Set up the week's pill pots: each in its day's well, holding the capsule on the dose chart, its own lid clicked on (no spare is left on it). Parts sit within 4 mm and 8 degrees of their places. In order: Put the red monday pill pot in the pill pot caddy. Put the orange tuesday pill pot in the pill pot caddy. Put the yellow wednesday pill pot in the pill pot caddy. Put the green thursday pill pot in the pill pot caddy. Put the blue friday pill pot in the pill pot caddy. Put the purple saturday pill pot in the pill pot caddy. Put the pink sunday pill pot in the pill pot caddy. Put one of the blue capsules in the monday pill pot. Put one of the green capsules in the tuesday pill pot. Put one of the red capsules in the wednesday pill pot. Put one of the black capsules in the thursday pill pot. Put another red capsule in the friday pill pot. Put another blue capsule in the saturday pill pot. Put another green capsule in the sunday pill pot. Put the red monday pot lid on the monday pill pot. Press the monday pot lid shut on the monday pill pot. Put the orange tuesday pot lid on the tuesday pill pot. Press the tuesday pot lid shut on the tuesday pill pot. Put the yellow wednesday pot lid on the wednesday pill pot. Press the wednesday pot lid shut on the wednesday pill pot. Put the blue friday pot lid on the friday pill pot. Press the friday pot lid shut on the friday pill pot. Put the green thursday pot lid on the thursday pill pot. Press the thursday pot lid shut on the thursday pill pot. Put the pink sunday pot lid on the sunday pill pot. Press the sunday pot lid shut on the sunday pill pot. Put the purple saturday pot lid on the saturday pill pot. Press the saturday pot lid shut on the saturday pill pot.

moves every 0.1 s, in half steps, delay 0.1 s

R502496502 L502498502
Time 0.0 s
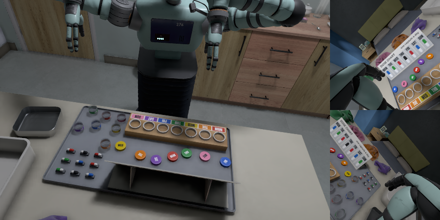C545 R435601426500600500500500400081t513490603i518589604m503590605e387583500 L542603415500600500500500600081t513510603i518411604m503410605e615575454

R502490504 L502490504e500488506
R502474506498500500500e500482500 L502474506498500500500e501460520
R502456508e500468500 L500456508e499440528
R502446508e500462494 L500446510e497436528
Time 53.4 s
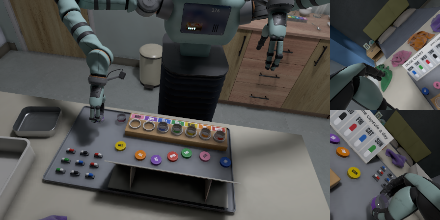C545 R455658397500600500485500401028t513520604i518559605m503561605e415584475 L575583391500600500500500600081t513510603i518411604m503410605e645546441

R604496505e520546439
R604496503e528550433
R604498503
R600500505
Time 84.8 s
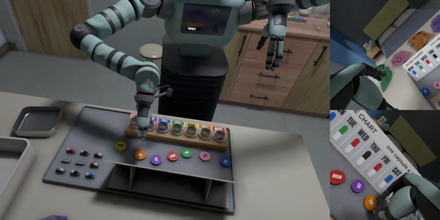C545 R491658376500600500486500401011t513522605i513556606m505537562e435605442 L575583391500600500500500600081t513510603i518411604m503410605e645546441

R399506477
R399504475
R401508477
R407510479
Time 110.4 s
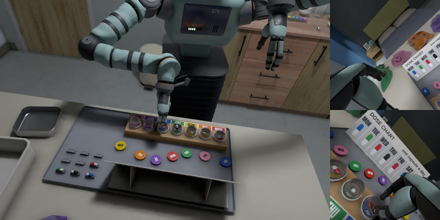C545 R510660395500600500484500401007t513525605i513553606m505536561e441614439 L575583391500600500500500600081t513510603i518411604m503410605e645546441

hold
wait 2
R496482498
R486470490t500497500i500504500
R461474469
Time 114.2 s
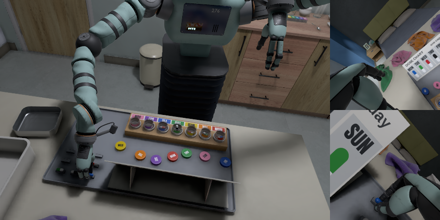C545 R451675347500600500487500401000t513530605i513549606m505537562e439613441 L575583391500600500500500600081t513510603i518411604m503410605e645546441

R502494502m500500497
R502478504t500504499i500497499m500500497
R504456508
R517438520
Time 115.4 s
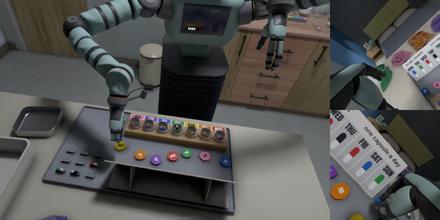C545 R474658373500600499486499401000t513530605i513549605m506537558e427603451 L575583391500600500500500600081t513510603i518411604m503410605e645546441

R574498582
R572502580
R568504576502502498500
R554508559
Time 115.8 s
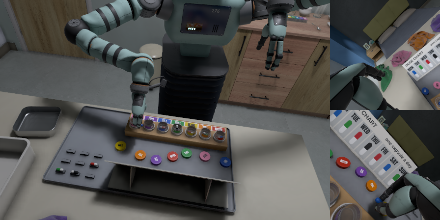C545 R490658391500600499485499401000t513530605i513549605m506537558e428606451 L575583391500600500500500600081t513510603i518411604m503410605e645546441

R535512537
R519506520
hold
R500498504
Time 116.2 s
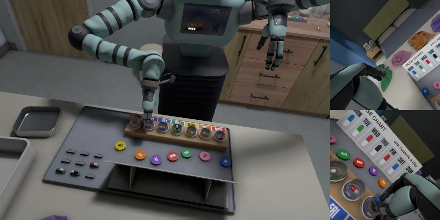C545 R497660398500600500484500401000t513530605i513549605m506537558e430610449 L575583391500600500500500600081t513510603i518411604m503410605e645546441

hold
hold
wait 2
R500498502500498500500
hold
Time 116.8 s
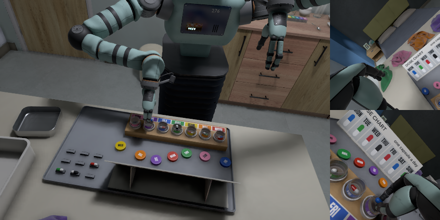C545 R497660398500600500484500401000t513530605i513549605m506537558e430610449 L575583391500600500500500600081t513510603i518411604m503410605e645546441

hold
hold
Rt500502499i500498499
Rt500501500i500499500
Rt500499500i500501500
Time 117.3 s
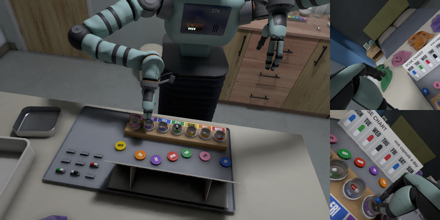C545 R496660398500600500485500401000t513530605i513549605m506537558e430610449 L575583391500600500500500600081t513510603i518411604m503410605e645546441

Rt500498500i500502500
Rt500497500i500503500
Rt500497500
Rt500497500m500500502
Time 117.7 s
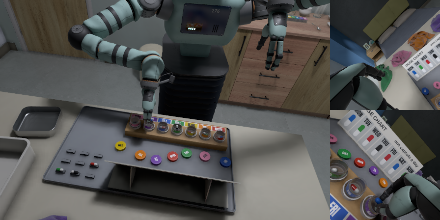C545 R496660398500600500485500401003t512528605i513551605m506537558e430610449 L575583391500600500500500600081t513510603i518411604m503410605e645546441

hold
Rm500499503
Rm500500502
Rm500500502
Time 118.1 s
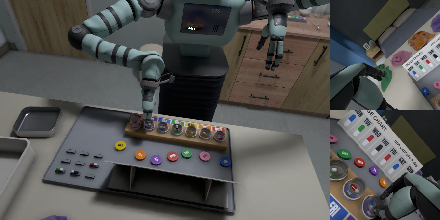C545 R496660398500600500485500401007t512525605i513553605m506536560e430610449 L575583391500600500500500600081t513510603i518411604m503410605e645546441

hold
hold
R496484498
R486470490t500498500i499503500
R461472475t500497500
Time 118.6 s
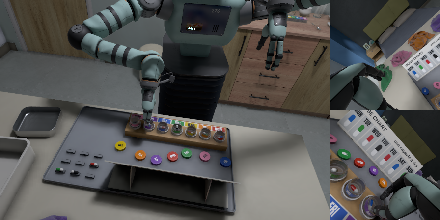C545 R496659397500600500485500401007t512525605i513553605m506536562e430609449 L575583391500600500500500600081t513510603i518411604m503410605e645546441

R435482458e475462523
R421492448
R416498444i500501500
R414502444
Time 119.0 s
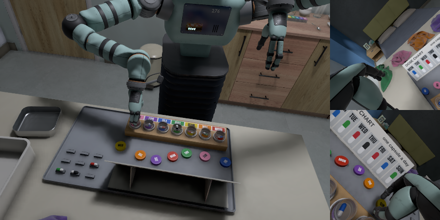C545 R483656389501600501485501401011t512522605i512555605m506536562e425602454 L575583391500600500500500600081t513510603i518411604m503410605e645546441

R415504446
R416504444
R414504444
R415504446498500502500
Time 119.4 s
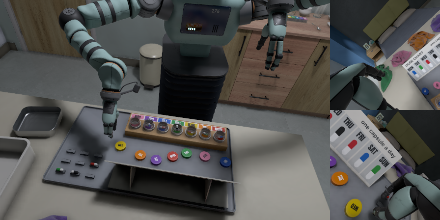C545 R464657376501600501486501401011t512522605i513556605m506536562e422599457 L575583391500600500500500600081t513510603i518411604m503410605e645546441

R416506444
R418506444
R419506446
R418508446
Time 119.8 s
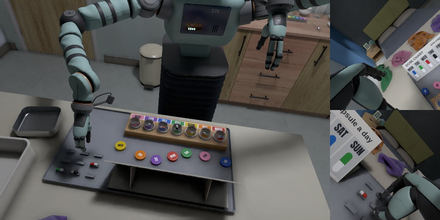C545 R445659363500600500486501401011t512522605i513556605m506536562e424600455 L575583391500600500500500600081t513510603i518411604m503410605e645546441

R425510448
R445512461
R467514479
R488508492
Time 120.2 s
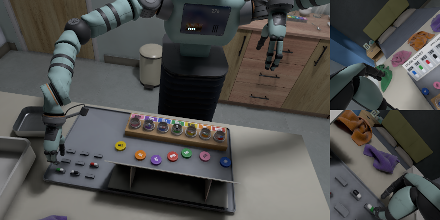C545 R428662352501600500486500401011t512522605i513556605m506536562e430604447 L575583390500600500500500600081t513510603i518411604m503410605e645546441

R498500500
R502496502
hold
R504496502
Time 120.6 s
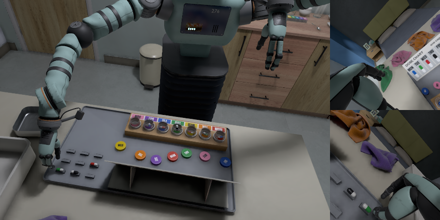C545 R426663350500600500486500401011t512522605i513556605m506536562e431606446 L575583391500600500500500600081t513510603i518411604m503410605e645546441

hold
R504496502
R504494502
hold
hold
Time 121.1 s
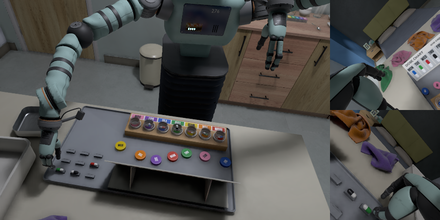C545 R426663350500600500486500401011t512522605i513556605m506536562e431606446 L575583391500600500500500600081t513510603i518411604m503410605e645546441

R502496502
hold
R504508504500498500500
R504530506500496500500
R502542506500496500500t500503500i500497500
R502538504t501505499i501495499m500500499
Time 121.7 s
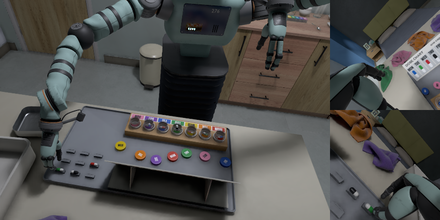C545 R426667350500600500487500401011t512522605i513556605m506536562e432607446 L575583391500600500500500600081t513510603i518411604m503410605e645546441

R502526502t500505500i500495500m500500501
R502518502t500504500i500495500
R502508504t500503500
Rt500504500i501495500
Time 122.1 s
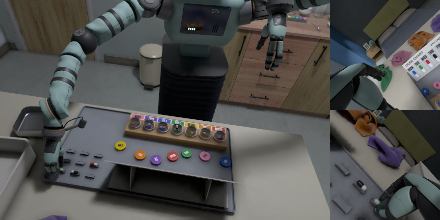C545 R426674350500600500488500401004t513527604i513551605m506536562e435611444 L575583391500600500500500600081t513510603i518411604m503410605e645546441

Rt500504500i501495500
R502496502t500501499i500498499
Rt500503499i500496498m500500498
Rm500500497
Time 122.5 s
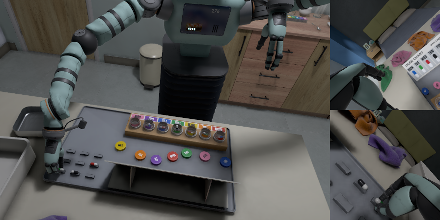C545 R426675350500600500488500401001t513529605i513548606m506536563e435612444 L575583391500600500500500600081t513510603i518411604m503410605e645546441

Rt501505499i501495499
Rm500500497
hold
hold
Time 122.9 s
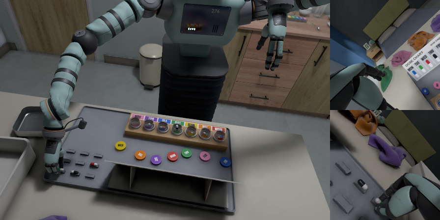C545 R426675350500600500488500401000t513529604i514548606m506536560e435612444 L575583391500600500500500600081t513510603i518411604m503410605e645546441

hold
R502496504
hold
hold
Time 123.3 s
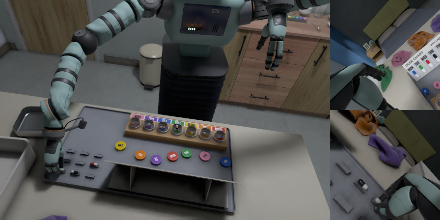C545 R426675350500600500488500401000t513529604i514548606m506536558e435612445 L575583391500600500500500600081t513510603i518411604m503410605e645546441

R502478504
R504460506
R514442514e476464515
R531432527
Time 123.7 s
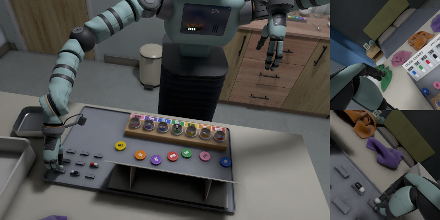C545 R427669351500600500488500401000t513529604i514548606m506536558e433610446 L575583390500600500500500600081t513510603i518411604m503410605e645546441

R549440545
R566454556
R574474564
R578486568
